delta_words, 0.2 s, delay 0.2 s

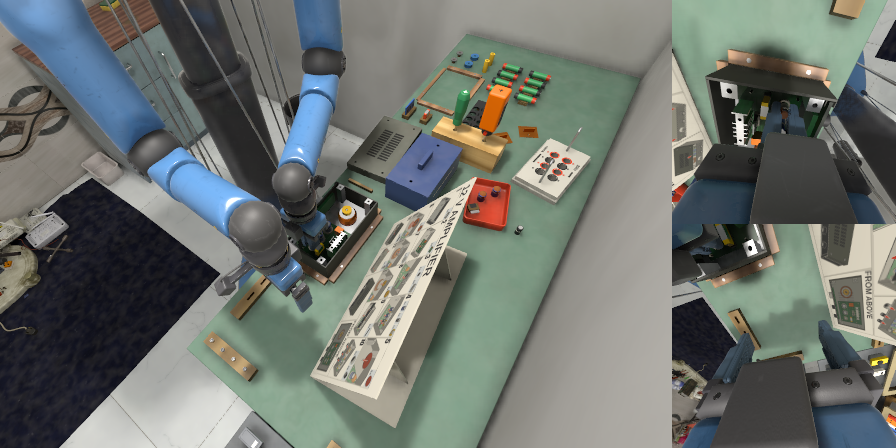R -157 638 274, 0 100 0, 72 0 -69, 94. L -131 732 433, 0 100 0, -81 0 59, 12. Base. Camera 780, -8 83 55, 100 9 0

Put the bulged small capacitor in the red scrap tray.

R right 0 L left 1 up 30 close 11 B500500500
